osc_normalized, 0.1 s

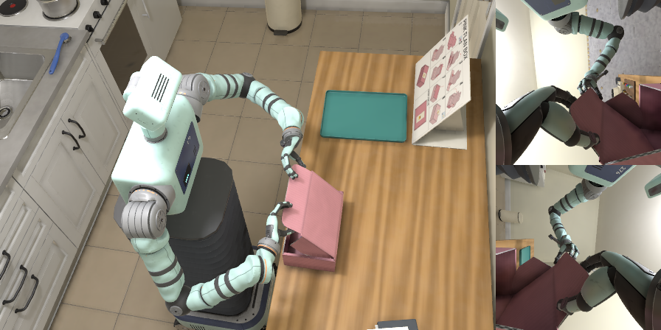R 398 -93 1098, 61 66 -43, -39 73 57, 56, tips 15 4 105, 17 74 105, 4 73 105. L 400 68 1098, 59 -68 -44, 41 72 -57, 56, tips 16 -5 105, 17 -74 105, 3 -73 105. Base. Camera 601 -829 2454, -22 54 -81, 97 20 -13

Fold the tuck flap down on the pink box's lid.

[-0.014, 0.001, -0.020, -0.010, -0.141, -0.003, -0.39, 0.000, 0.000, 0.000, 0.000, 0.000, 0.000, 0.000, 0.000, 0.000, -0.006, -0.003, -0.024, 0.005, -0.141, 0.003, -0.37, -0.006, 0.000, 0.001, 0.000, 0.000, 0.000, 0.000, 0.000, 0.000, 0.000, 0.000, 0.000]
